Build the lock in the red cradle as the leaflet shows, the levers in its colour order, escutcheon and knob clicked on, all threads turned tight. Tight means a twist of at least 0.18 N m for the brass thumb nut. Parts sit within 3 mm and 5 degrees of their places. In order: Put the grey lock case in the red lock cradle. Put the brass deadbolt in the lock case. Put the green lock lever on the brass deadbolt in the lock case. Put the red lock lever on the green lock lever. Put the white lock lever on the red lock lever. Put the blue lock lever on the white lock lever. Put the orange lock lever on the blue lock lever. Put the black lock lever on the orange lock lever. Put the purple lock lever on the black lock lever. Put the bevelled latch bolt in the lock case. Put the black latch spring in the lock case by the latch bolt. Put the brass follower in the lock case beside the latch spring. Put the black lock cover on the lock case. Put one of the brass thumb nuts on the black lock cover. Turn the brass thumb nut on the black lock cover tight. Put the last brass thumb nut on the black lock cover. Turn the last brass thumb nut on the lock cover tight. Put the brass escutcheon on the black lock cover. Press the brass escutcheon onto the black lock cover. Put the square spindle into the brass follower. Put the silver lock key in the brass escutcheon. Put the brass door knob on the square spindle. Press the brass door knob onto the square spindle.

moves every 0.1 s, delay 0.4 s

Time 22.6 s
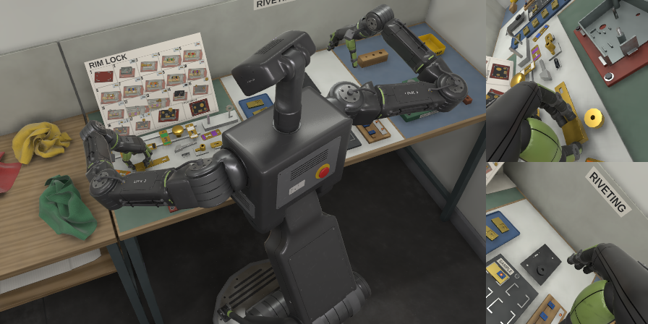C550 R575766592500600500440500580096t515488623i521606624m504606625r487607622l472604602e637743519 L401830528501600500410501457026t515474624i523434625m506433625r490460562l479460556e403767454

L500494499
L500497499
Lr499499498l500499498
hold
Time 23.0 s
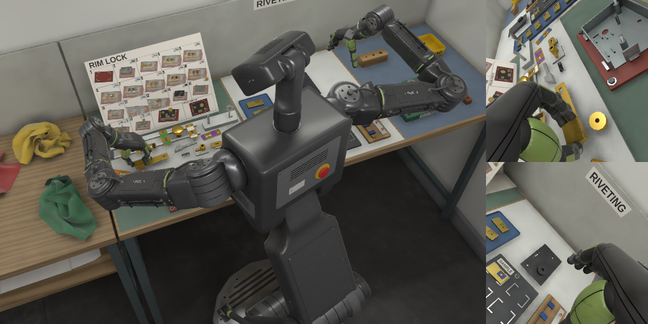C550 R575766592500600500440500580096t515488623i521606624m504606625r487607622l472604602e637743518 L401826528501600500410501457026t515474624i523434625m506434625r490459559l479459554e402765453

L501497498
L502488497r500498499
L505479493499501499500e494490492
L517475482498501498500e491490480
L528478471498501497500e491495467
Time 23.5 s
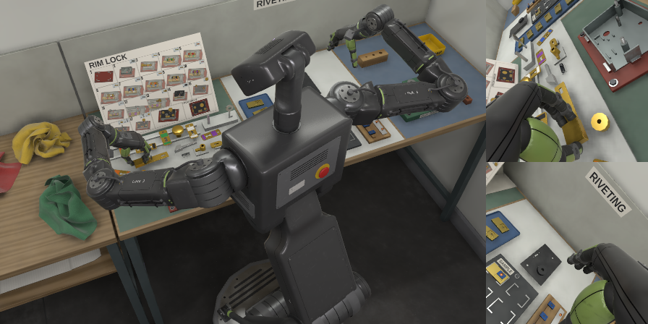C550 R575766592500600500440500580096t515488623i521606624m504606625r487607622l472604602e637743518 L401826529501600500410501457026t515474624i523434625m506434625r490458556l478458551e402765453

L535486464497502496500e493497464
L537493462497502495500
L538499462497502495500
L537503463497502496500
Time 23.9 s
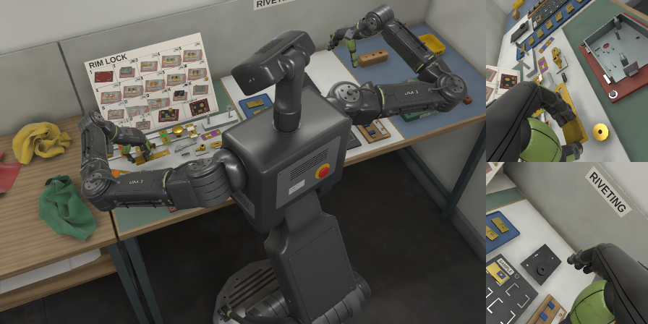C550 R575766592500600500440500580096t515488623i521606624m504606625r487607622l472604602e637743518 L407817524503600498409502458026t515474624i523434625m506434625r490457556l478458551e399762444

L533509467497502496500
L527513473497501497500
L515513484
L505511493499500499500
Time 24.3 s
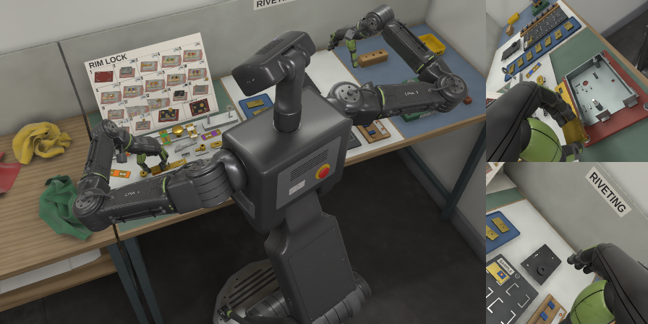C550 R575766592500600500440500580096t515488623i521606624m504606625r487607622l472604602e637743518 L421815510508600495408505460026t515474624i523434625m506434625r490457556l478458551e398762432

L500506498
L500502500500500499500
L500499500
hold
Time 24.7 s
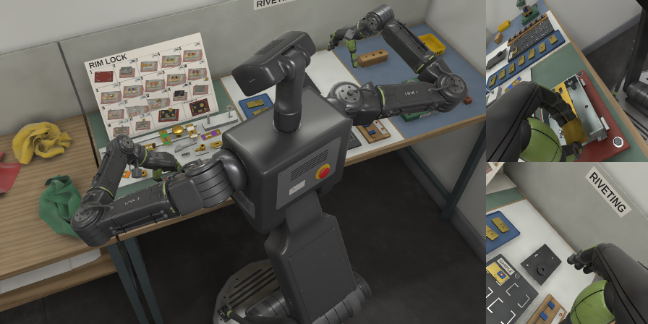C550 R575766592500600500440500580096t515488623i521606624m504606625r487607622l472604602e637743519 L433820499511599491408507462026t515474624i523434625m506434625r490457556l478458551e399763424

hold
L500500500
L500502501
L500502501
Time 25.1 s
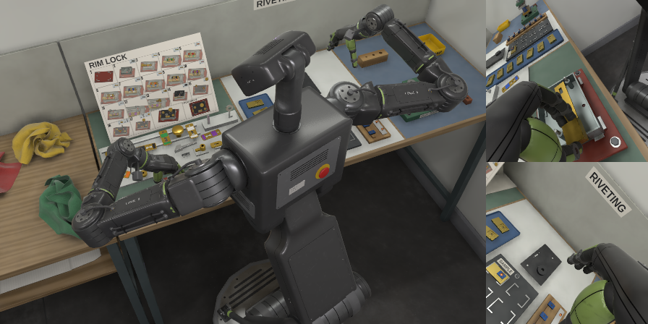C550 R575766592500600500440500580096t515488623i521606624m504606625r487607622l472604602e637743519 L434822498512599490408508461026t515474624i523434625m506434625r490457556l478458551e400764424

L500502501501501499500
hold
hold
hold
L500500499499500500500
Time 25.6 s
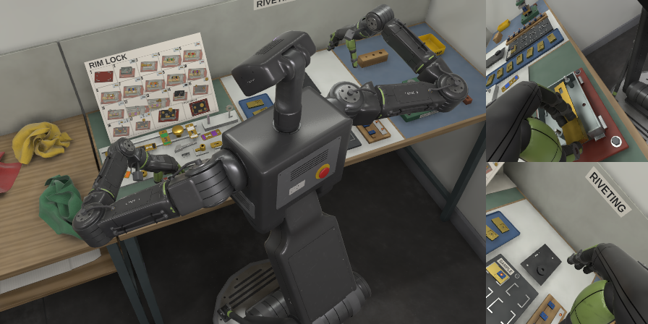C550 R575766592500600500440500580096t515488623i521606624m504606625r487607622l472604602e637743519 L434823499512599491408508462026t515474624i523434625m506434625r490457556l478458551e400765425

L500501499499500499500
L500502500499500499500
L500503500
L499502500
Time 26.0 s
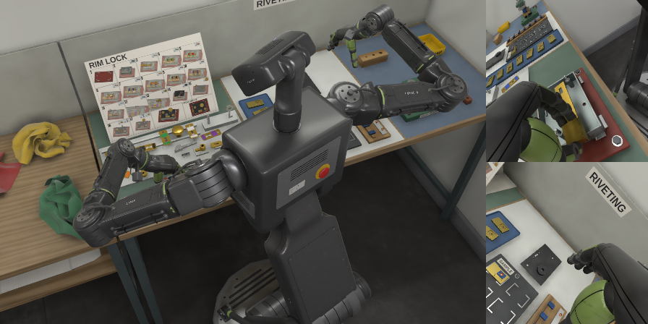C550 R575766592500600500440500580096t515488623i521606624m504606625r487607622l472604602e637743519 L434823499513599491408509462026t515474624i523434625m506434625r490457556l478458551e400765425

L499500500501500500500
L500500499504499501500
L500501498507499503500
L501501496508500503500e499494487
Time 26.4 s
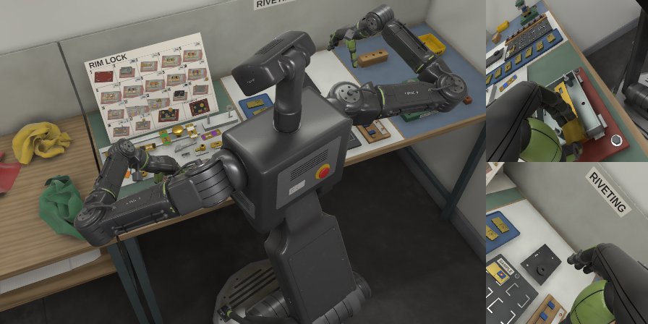C550 R575766592500600500440500580096t515488623i521606624m504606625r487607622l472604602e637743519 L434825500514598489408509462026t515474624i523434625m506434625r490457556l478458551e400766426

L501500496508500503500
L501499497505500504500
L501499499501500504500
L501500500499500503500
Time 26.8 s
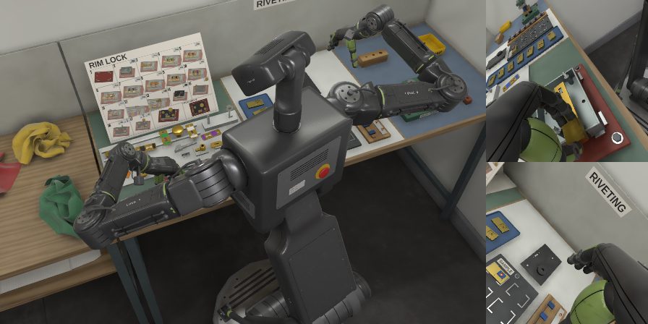C550 R575766592500600500440500580096t515488623i521606624m504606625r487607622l472604602e637743519 L434826500511599496408509462026t516475624i523434625m506434625r490457556l478458551e400765423

L501501500499500503500
L501500499499500502500
hold
hold
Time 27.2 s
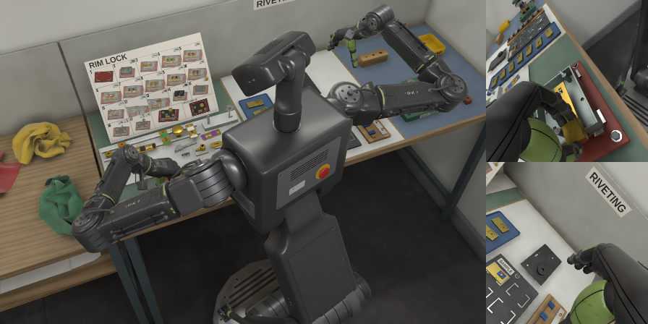C550 R575766592500600500440500580096t515488623i521606624m504606625r487607622l472604602e637743519 L434826499505600502407505463026t516475624i523434625m506434625r490457556l478458551e400763420

hold
L499502499
L499505499
L500505499
L500505499
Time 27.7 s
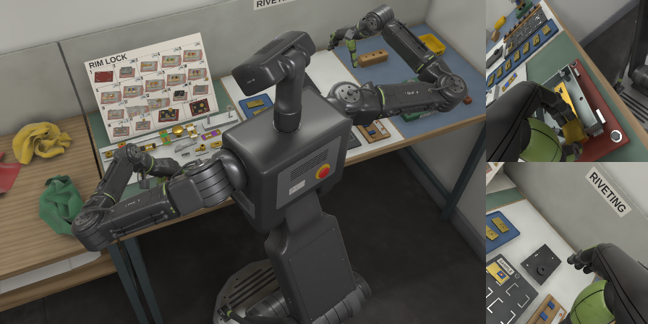C550 R575766592500600500440500580096t515488623i521606624m504606625r487607622l472604602e637743519 L434826499503600500407503463026t515475624i523434625m506434625r490457556l478458551e400763421

L499505499
L498505498
L498502498
hold
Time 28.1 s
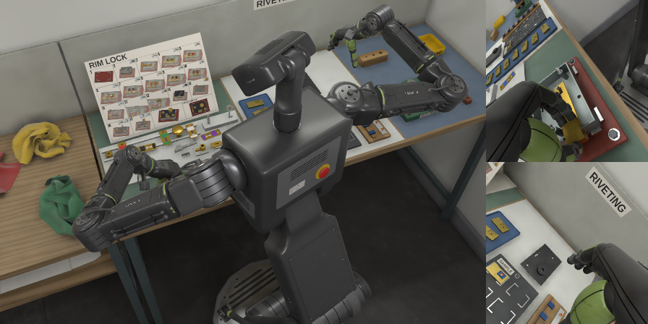C550 R575766592500600500440500580096t515488623i521606624m504606625r487607622l472604602e637743519 L434829499503600500407503463026t516475624i523434625m506434625r490457556l478458551e400765421

L499501499
hold
Lt502474491i499514496m499513495
L499500499t501491498i500505499m500505499
Lt500501500i500499500m500499500
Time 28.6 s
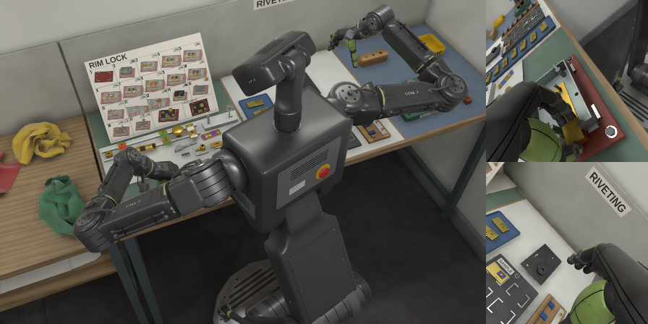C550 R576766592500600500440500580096t515488623i521606624m504606625r487607622l472604602e637743519 L434830499503600500407503463026t516474624i523434625m506434625r490457556l478458551e401765421

Lt500503500i499497500m500497500
Lt500505500i499495500m500495500
Lt500505500i500494500m500494500r500502504l501502502
L500499499t500503500i500494499m500494499r500501503l501503503
L500497499r500502507l501502506
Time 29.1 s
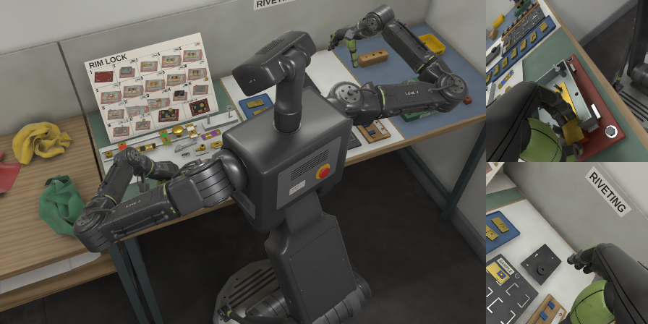C550 R576766592500600500440500580096t515488623i521606624m504606625r487607622l472604602e637743519 L434830499503600500407503463029t516476624i524432626m506432626r490457556l478458551e401765421

L500494499t500499500i500499500m500499500r500501504l500501505
L500492500i500501500m500501500
L500491499r500500502l500500503
L499491499m500501500r500500502
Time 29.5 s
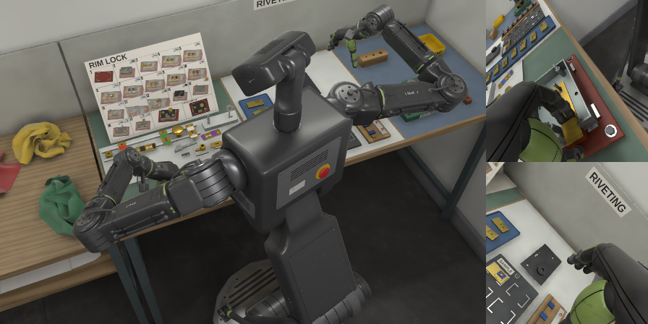C550 R575766592500600500440500580096t515488623i521606624m504606625r487607622l472604602e637743519 L433830499503600500407503463040t515481624i523426625m506426625r490458559l479461553e401765421

L499492499r500500502
L500494499r500500502
hold
L500499500r500501501
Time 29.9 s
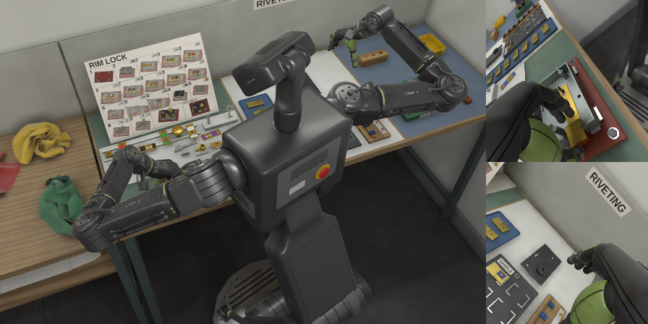C550 R575766592500600500440500580096t515488623i521606624m504606625r487607622l472604602e637743519 L434827499503600500407503463039t515480624i523426625m506426625r490459563l478461558e400764420

hold
hold
hold
L500503499
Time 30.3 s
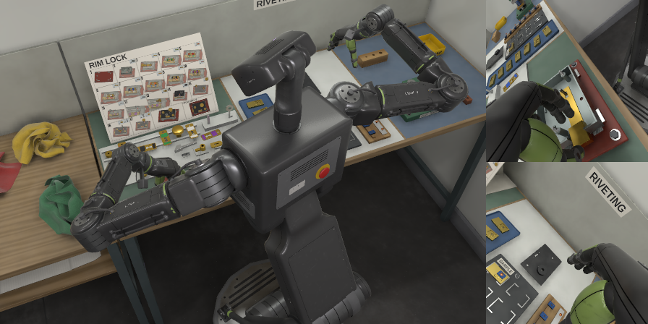C550 R575766592500600500440500580096t515488623i521606624m504606625r487607622l472604602e637743519 L433825499503600500407503463039t515480624i523426625m506426625r490459566l479461559e400763420

L500507498500499501500
L501508498
L501507499501499501500
L500507499501499500500
L500506499t500496500i500504500m500504500
L500504499
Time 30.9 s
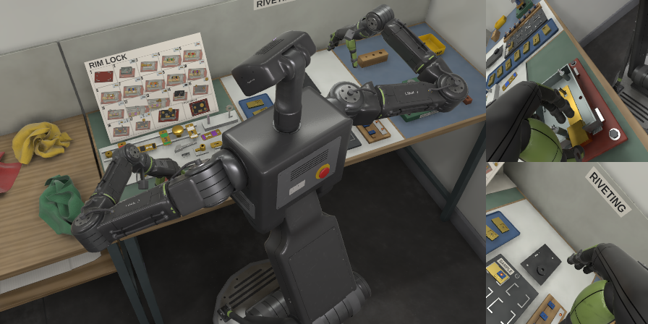C550 R575766592500600500440500580096t515488623i521606624m504606625r487607622l472604602e637743519 L433827499502600500408502462039t515480624i523426625m506426625r490460566l479461559e400764420

Lm500504500
Lt499497500i500504500m500504500
L499500499t499501500m500504500
Lm500501500
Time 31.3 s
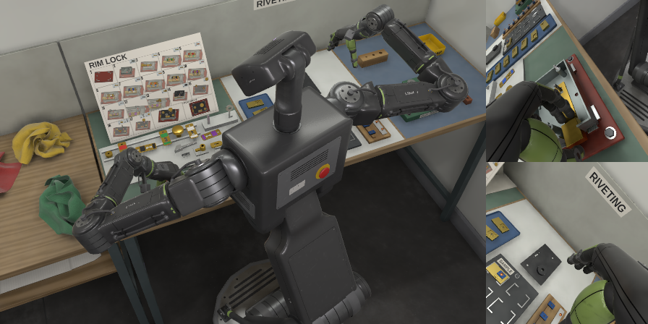C550 R575766592500600500440500580096t515488623i521606624m504606625r487607622l472604602e637743519 L434830498502600501408502461037t515479624i523427625m506427625r490460566l479461559e401765420

Li500504500m500499500
hold
Li500504500
L499500499t500497500i500501500m500501500
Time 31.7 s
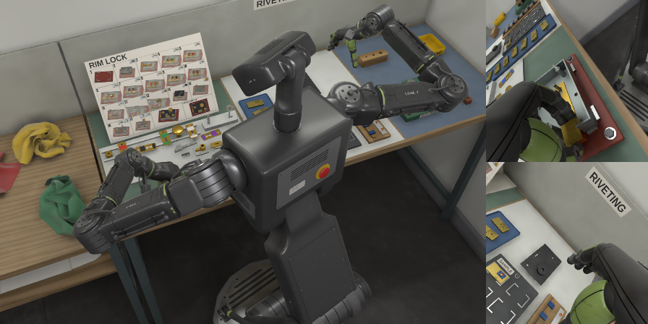C550 R576766592500600500440500580096t515488623i521606624m504606625r487607622l472604602e637743519 L434830498502600501408502461030t515476624i523431625m506431625r490460566l479461559e401765420

L498501499t501490498i500503499m500505499r500500498l500500499
L497501499t501483496i499506498m500508498r500500497l501500497
L497501499t501483496i499509498
Li499510497m499508497r500500497
Lr500500497l501500497
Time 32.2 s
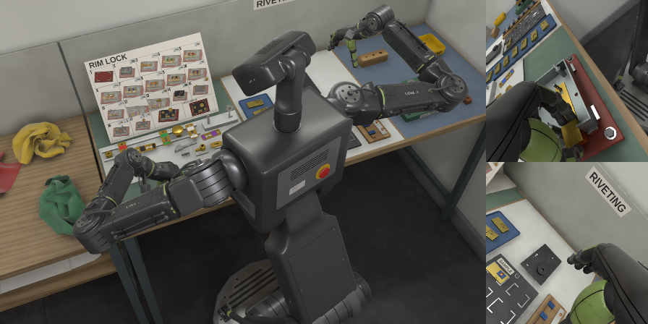C550 R576766592500600500440500580096t515488623i521606624m504606625r487607622l472604602e637743519 L434830499502600501408502461031t515478624i524433625m506431625r490460566l479461559e401765420

hold
Lr500500497
Lr500499497l500500498
hold
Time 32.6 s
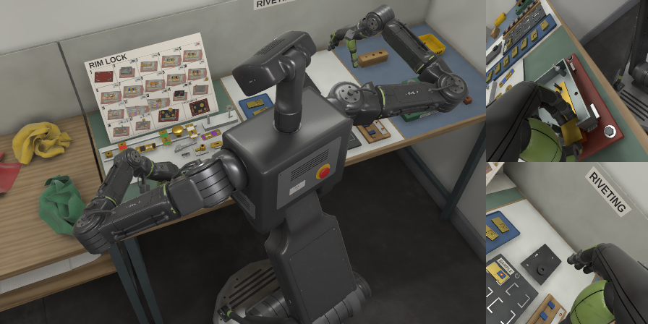C550 R576766592500600500440500580096t515488623i521606624m504606625r487607622l472604602e637743519 L433830498502600501408503461027t515474624i524433625m506432625r490460563l479461557e401765420

Lt501489497i499507498m500506498
L498500499t500496499i500502499m500502499r500500501l500500501
L498500499500501500500t500501500i500499500m500499500
Lt500503500i500497500m500497500r500501501
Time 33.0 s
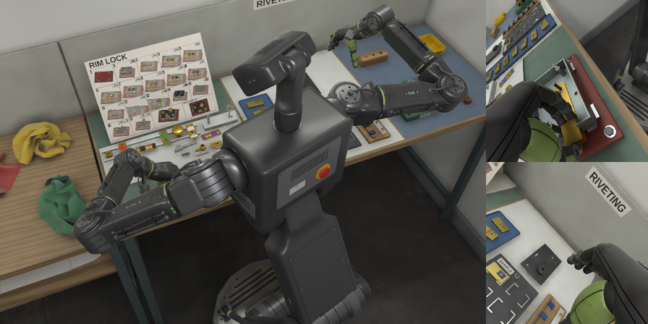C550 R576766592500600500440500580096t515488623i521606624m504606625r487607622l472604602e637743519 L433830498502600501408503461027t515475624i524433625m506432625r490460559l479461553e401765420

Lt500504500i500497500m500497500
hold
L499499499500499501500
L500497499
L500495499500500500500
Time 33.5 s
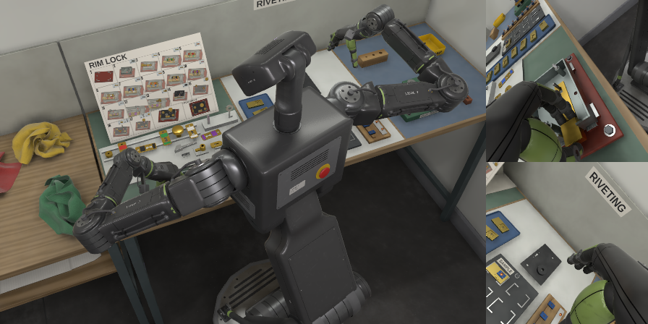C550 R576766592500600500440500580096t515488623i521606624m504606625r487607622l472604602e637743519 L433830498502600501408503462032t515477624i524430625m506430625r491460559l479461554e401765420

L500492499
L500491500
L500491500i500499500r500500502l501500502
L500492499m500499500l500500503
